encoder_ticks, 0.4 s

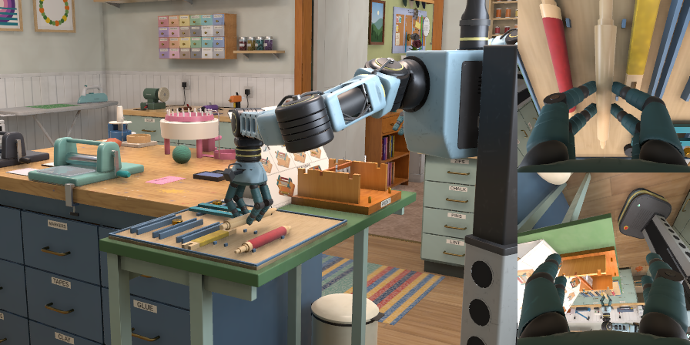R joints -59 135 43 73 -32 77 -9, 521 -260 189, -14 46 -88, -95 -30 0, 112, tips 19 -66 131, 19 66 131, -19 66 131, -19 -66 131. L joints 114 119 -124 127 -107 86 41, 280 452 55, 0 0 -100, 87 49 0, 14, tips 18 16 129, 19 -15 130, -19 -15 130, -19 15 130. Torso joints 735. Base. Camera -1029 1111 435, 87 -46 -18, -46 -89 0
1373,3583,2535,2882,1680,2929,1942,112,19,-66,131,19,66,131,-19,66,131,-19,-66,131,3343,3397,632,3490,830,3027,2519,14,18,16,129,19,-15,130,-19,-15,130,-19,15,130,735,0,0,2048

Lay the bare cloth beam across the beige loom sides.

1373,3583,2535,2882,1680,2930,1942,112,19,-66,131,19,66,131,-19,66,131,-19,-66,131,3352,3202,651,3614,914,3045,2810,0,18,-16,109,19,31,87,-19,31,88,-19,-31,89,734,0,0,2048
